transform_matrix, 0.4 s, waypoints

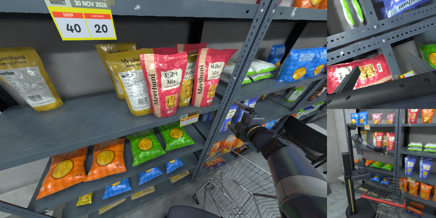R 477 -59 1277, 95 25 -21, -20 -5 -98, 110. Base. Head 13 38. Camera 24 174 1613, 77 18 -61, 23 -97 0
matrix: 0.254 -0.204 0.946 0.477 -0.967 -0.053 0.248 -0.059 -0.001 -0.978 -0.210 1.277; gripper: 0.110
base: 0.000 0.000 0.000
head: 0.235 0.657

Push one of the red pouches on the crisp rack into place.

done
